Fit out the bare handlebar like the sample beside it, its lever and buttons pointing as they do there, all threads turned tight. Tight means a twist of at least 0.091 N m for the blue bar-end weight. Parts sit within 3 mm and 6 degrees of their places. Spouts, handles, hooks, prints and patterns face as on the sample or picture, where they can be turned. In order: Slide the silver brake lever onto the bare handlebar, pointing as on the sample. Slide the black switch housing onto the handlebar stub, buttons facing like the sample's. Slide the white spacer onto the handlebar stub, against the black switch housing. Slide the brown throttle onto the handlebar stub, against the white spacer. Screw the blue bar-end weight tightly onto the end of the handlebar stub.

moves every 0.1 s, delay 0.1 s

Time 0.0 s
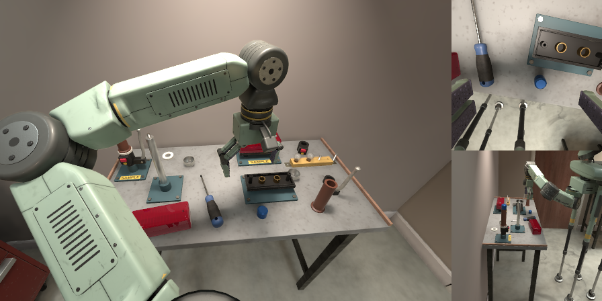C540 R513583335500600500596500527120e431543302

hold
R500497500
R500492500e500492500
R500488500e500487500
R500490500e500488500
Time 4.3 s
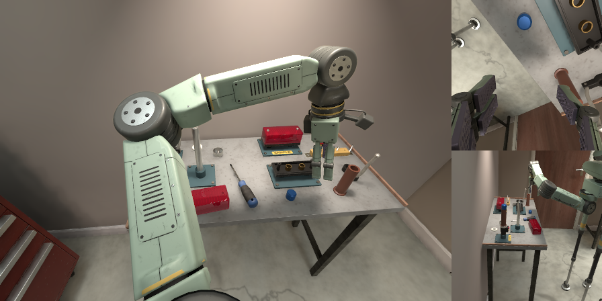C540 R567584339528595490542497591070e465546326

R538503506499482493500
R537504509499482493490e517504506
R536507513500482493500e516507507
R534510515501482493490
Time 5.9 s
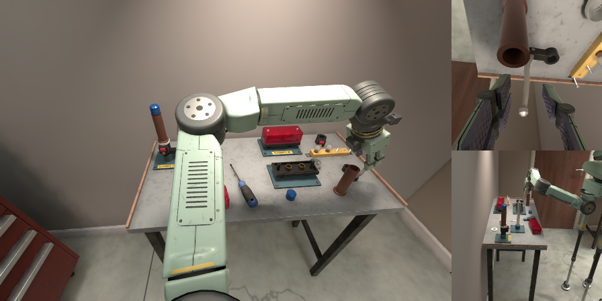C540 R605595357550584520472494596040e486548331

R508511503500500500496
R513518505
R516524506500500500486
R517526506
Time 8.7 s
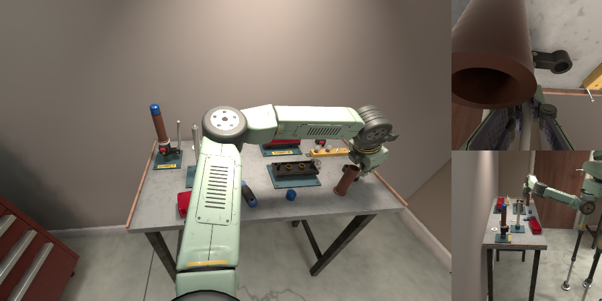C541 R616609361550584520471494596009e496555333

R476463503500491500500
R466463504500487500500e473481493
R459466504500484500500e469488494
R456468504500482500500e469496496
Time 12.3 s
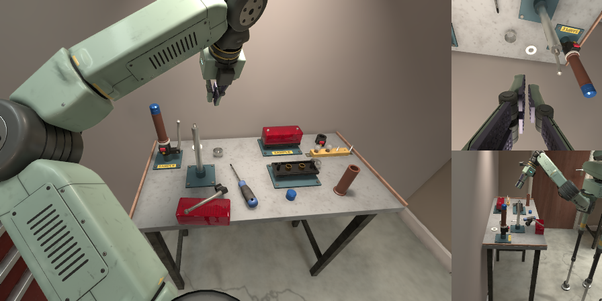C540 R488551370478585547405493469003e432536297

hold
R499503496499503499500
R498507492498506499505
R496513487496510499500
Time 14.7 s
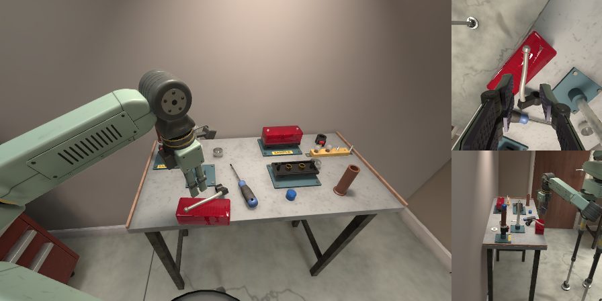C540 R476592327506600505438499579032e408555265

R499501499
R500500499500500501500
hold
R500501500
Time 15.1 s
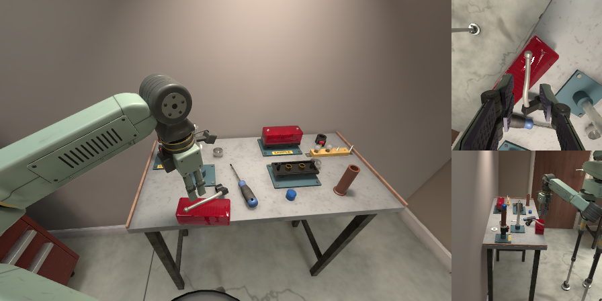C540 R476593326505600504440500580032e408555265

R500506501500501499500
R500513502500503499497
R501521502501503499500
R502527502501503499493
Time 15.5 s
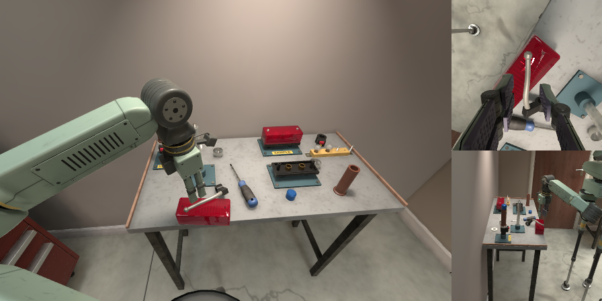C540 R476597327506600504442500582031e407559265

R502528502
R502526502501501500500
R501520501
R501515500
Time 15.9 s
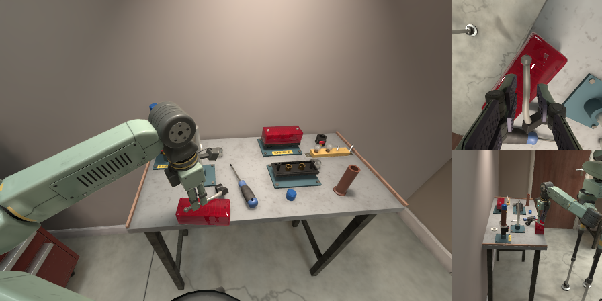C540 R477608327507600505444500583025e406565266

R501508500
R500503501
hold
R500500500
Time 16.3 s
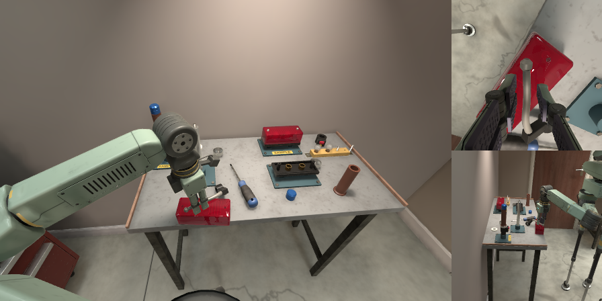C540 R477611328507600505444499583025e405566266

R500500500500500500481
hold
hold
hold
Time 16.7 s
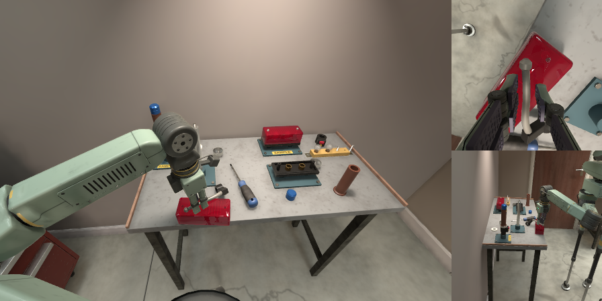C540 R477611328507600506444499583014e405566266

hold
hold
hold
hold
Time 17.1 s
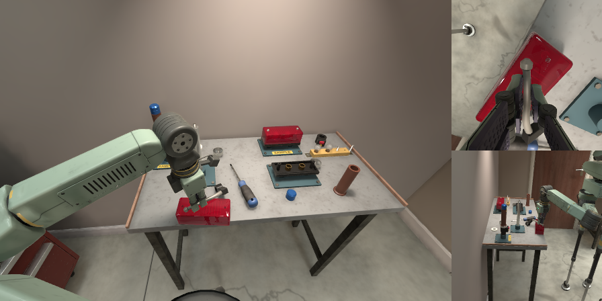C540 R477611328507600506444499583009e406566266

hold
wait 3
R500491500
R498481500499498501500
R494472501498493503500
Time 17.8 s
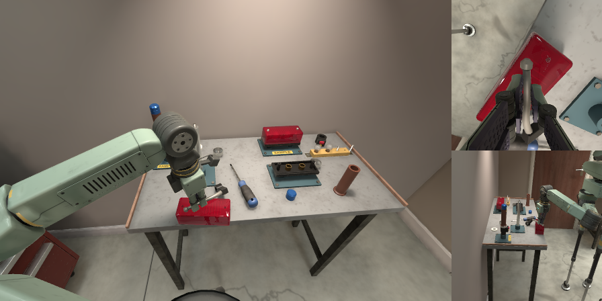C540 R477609328507600505444499583009e406563266

R489468502497488504500
R486472502495485505500
R485479502495483506500
R485484503495483506500
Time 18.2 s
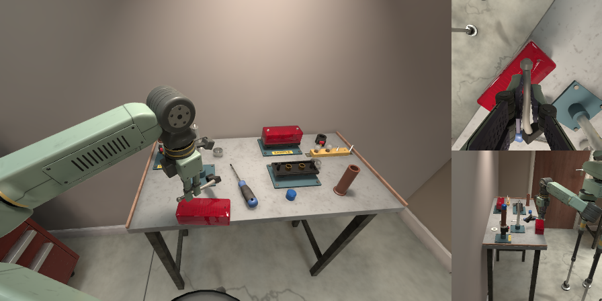C540 R473598328501600501432500573009e408555266

R485487503494484506500
R485488502493483505500
R485489502494483505500
R485490502494483505500
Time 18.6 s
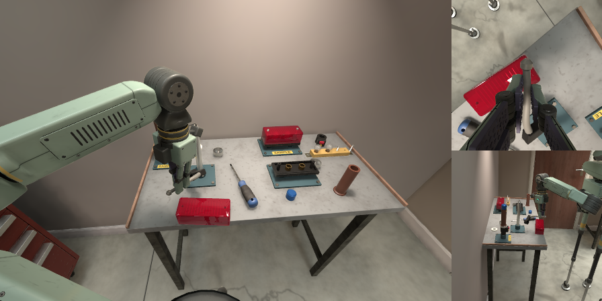C540 R465591329492599489414499551009e412543268

R486491502493483504500
R487492502493484503500
R488493502493484503500
R489494502493483503500
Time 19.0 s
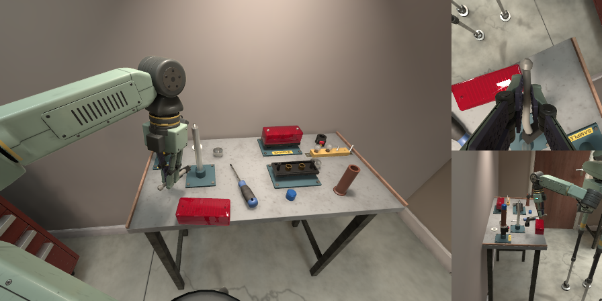C540 R459588330491597477404498528009e416538270

R490496501493483502500
R490497501493483502500
R490497501492483501500
R491498502492483501500
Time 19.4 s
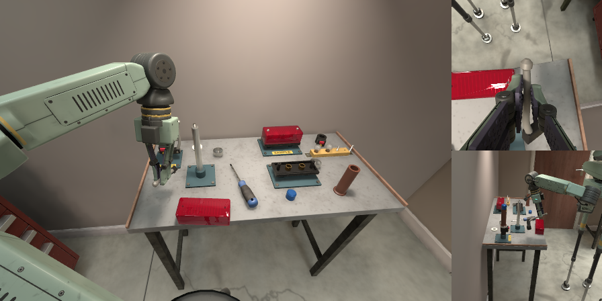C540 R455586331496593464400497503009e418535272

R492499501493484500500
R492499501493484500500
R493499501493484499500
R493500501492483499500
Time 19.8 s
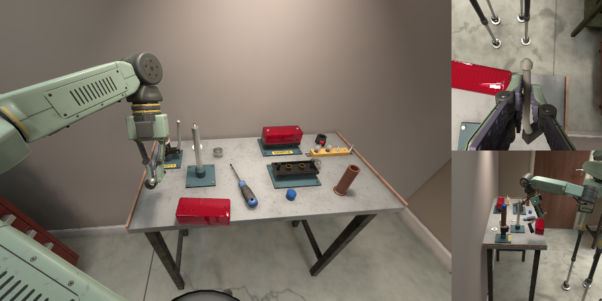C540 R451585331506588454402496479009e418535274

R493501501492483498500
R494501502493483498500
R494500501493483497500
R494501501493483497500
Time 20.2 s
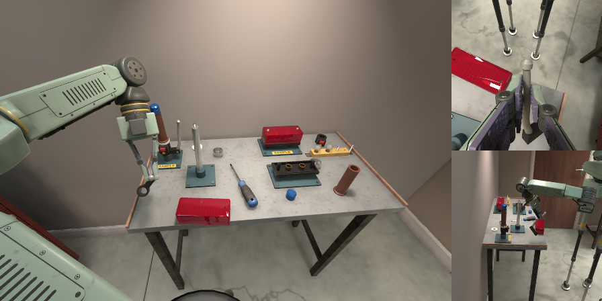C540 R449586332522582447411495455009e418537275

R494502501493483497500
R494502502493483496500e497504498
R494501502494483495500e496504496
R494501501494484495500e495506494
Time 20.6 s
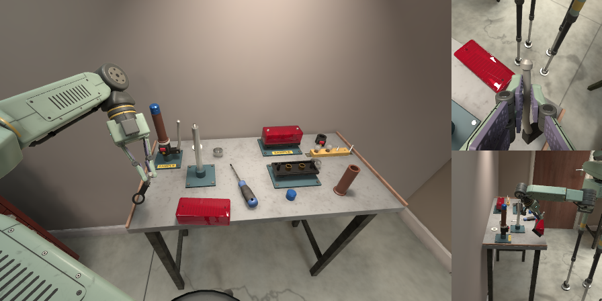C540 R446587332541574447425494434009e416540274

R494502501494484495500e494508493
R495503502495483495500e494507491
R495503502495482494500e493507489
R495502502496483494500
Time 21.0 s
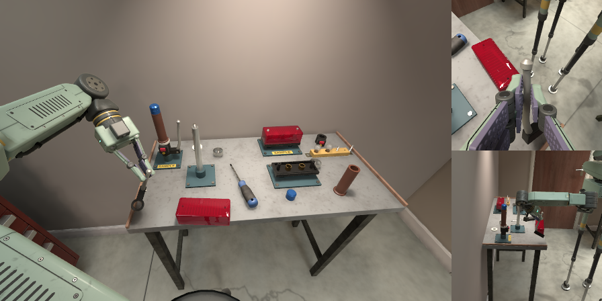C540 R444588333559566454443493418009e413543271

R495503502496483494500
R495503502496483493500
R494503502497483493500
R494502502497484493500
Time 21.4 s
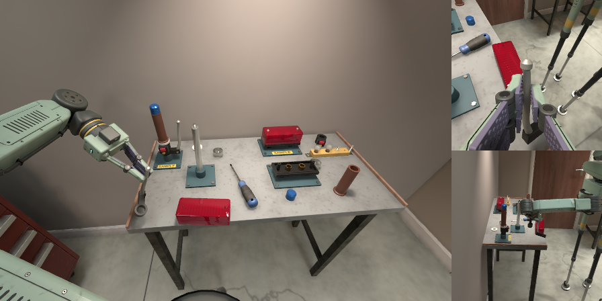C540 R441589334576557467465493407009e410547264

R495502502497483492500
R495503502498483492500
R494503502499483493500
R494503502499483493500
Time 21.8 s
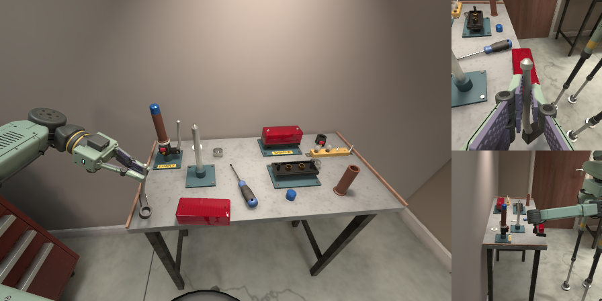C540 R439590335587546486489492401009e407550255

R494503502499483492500
R494503502500483492500e497506476
R494503502500483492500
R494504502501483493500
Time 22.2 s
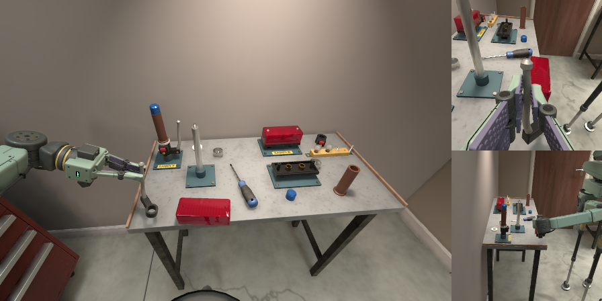C540 R437592336593536510514491401009e406553244

R494504502502483493500
R494504502502483492500
R494504502502483492500
R493505503502483493500
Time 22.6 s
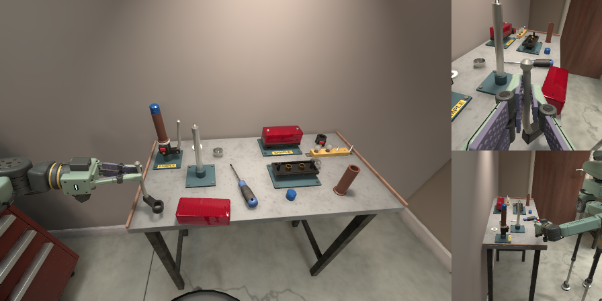C540 R434594337591524534537491408009e406558231

R493506502503483493500
R494507502503484493500
R494508502503485494500
R495510501503489496500
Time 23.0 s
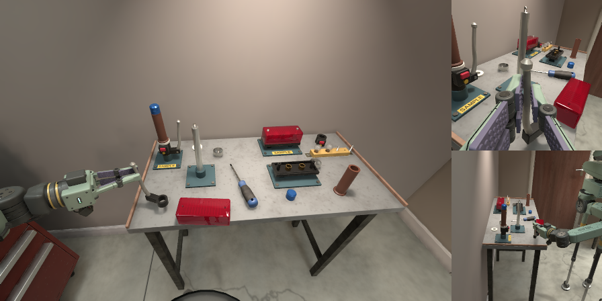C540 R431596338582514556558490419009e408565219

R497510500502493497500
R499506500
R500503500500499500500
hold
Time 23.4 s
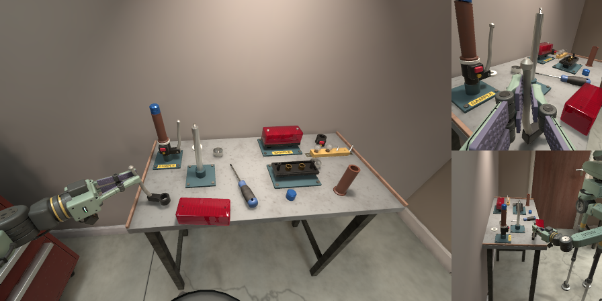C540 R430600338576509564564490424009e408569216

R500500500
hold
R500502500
R500505500
R500507500500500499500
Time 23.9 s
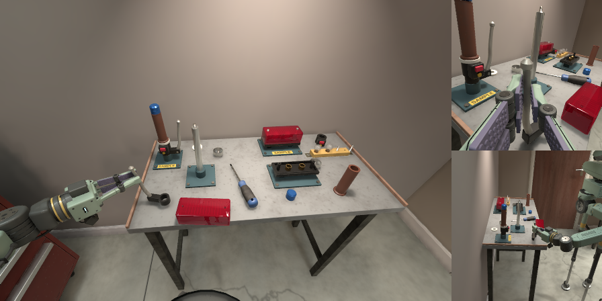C540 R430600338576510564565490424009e408569216

R500507500
hold
R500501500500500500523
hold
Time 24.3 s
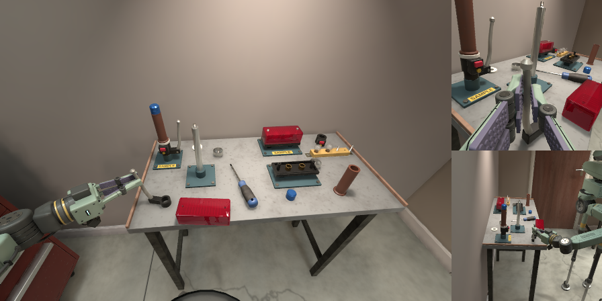C540 R430603338576509564564489424009e408571216

hold
hold
hold
hold
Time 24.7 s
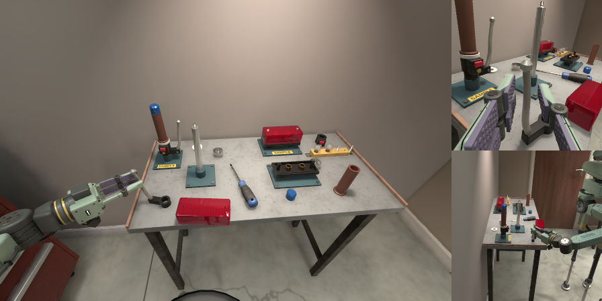C540 R430603338576509564564489424032e408571216

hold
hold
R493496495500500501500
R486492491499501502500e502486499
R481490490496505506500e500477509
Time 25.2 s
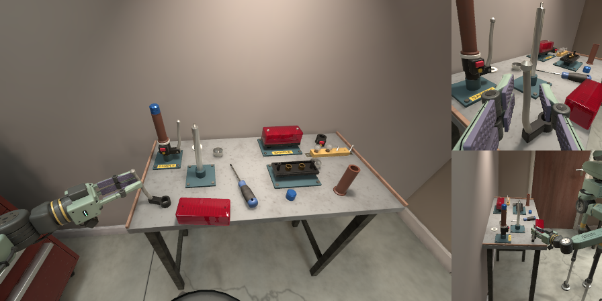C540 R427601336577511563564490424032e408568216

R480491493494509509500e498473519
R481494496493511512500e498473524
R484497499492511513500
R486498502493511513500
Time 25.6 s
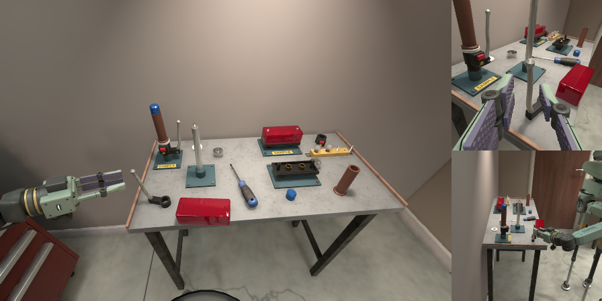C540 R419598334582530550554491416032e408557225

R487499503494511513500
R488501503494511514500
R489501504494511515500e500488527
R490501505495510514500e500493524
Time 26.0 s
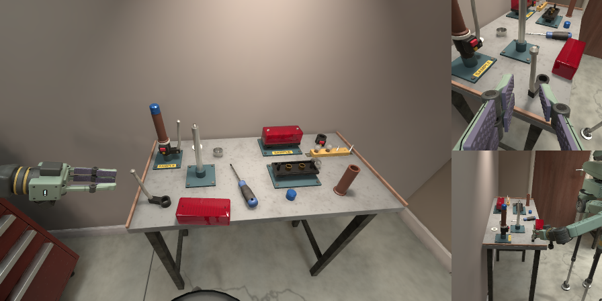C540 R414598335580550533541493409032e407550238

R490501505495510514500e501493524
R490501505496511515500e501495523
R490501506497511516503e501497522
R490502506497510515500e502495521
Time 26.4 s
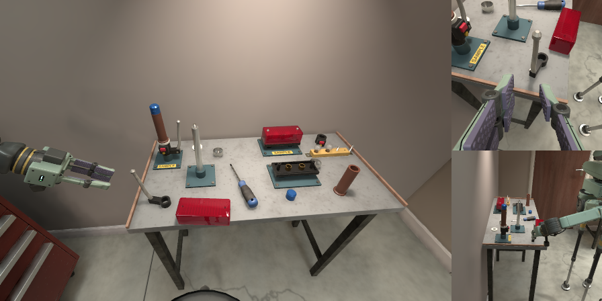C540 R410599337573566519529495405032e408549245

R490501506497511515500e504492522
R490501506498511515500e504493520
R491502507499511515500e503497517
R491502508500512515500e503496516
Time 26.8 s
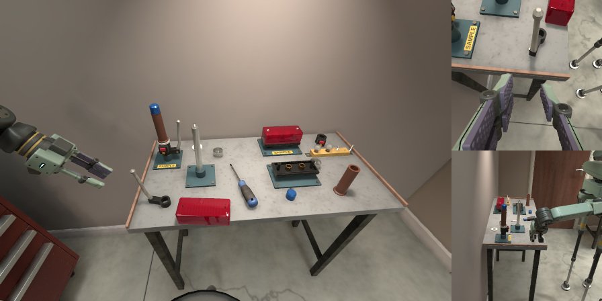C540 R405599340556583504513497401035e409546256

R491501509500512514500
R492501509501512513500
R492502510502513514500e504495513
R494503512502514513500e504498513
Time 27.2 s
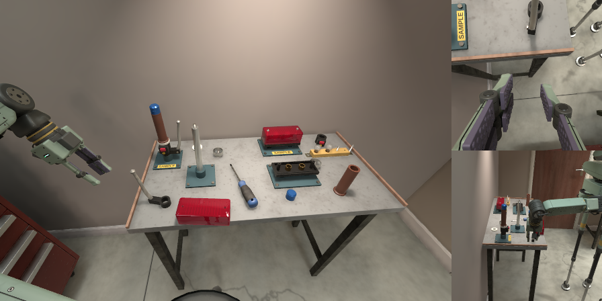C540 R401600344538593497494499400035e411544262

R496502513502514511500
R499502516502516508500
R502502517502517505500
R507503517502518502500
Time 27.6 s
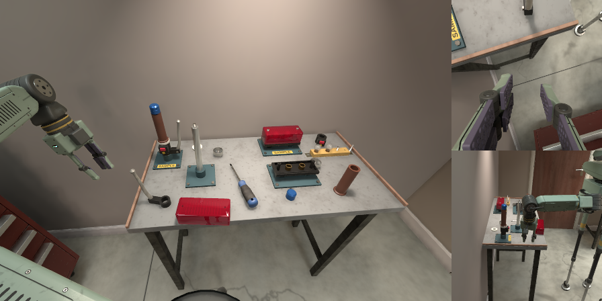C540 R400601351525597492471499404035e413544270

R510502514501518499503
R513502511500518497500
R515502509500518497500
R517501507499518496500
